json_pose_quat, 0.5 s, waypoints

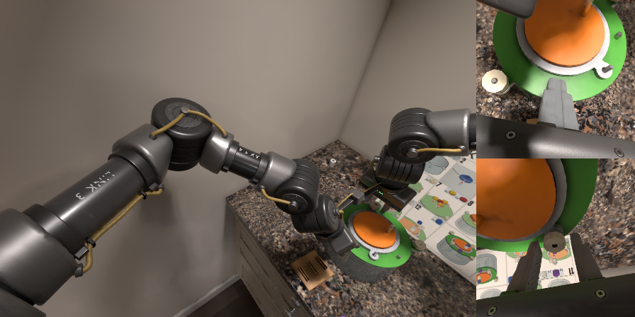R 555 -329 141, 22 -23 -95, 72 69 0, 36. L 450 -230 124, 25 -60 -76, -93 -38 0, 0. Base. Camera 131 11 675, 72 9 -69, 13 -99 0
{"right": {"position": [0.555, -0.329, 0.141], "rotation": [0.149, 0.388, 0.907, -0.063], "gripper": 0.036}, "left": {"position": [0.450, -0.230, 0.124], "rotation": [0.190, 0.779, -0.524, 0.286], "gripper": 0.000}, "base": [0.000, 0.000, 0.000]}

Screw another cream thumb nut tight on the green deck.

{"right": {"position": [0.555, -0.329, 0.140], "rotation": [0.021, 0.498, 0.867, -0.011]}, "left": {"position": [0.451, -0.230, 0.123], "rotation": [0.189, 0.780, -0.525, 0.285]}}
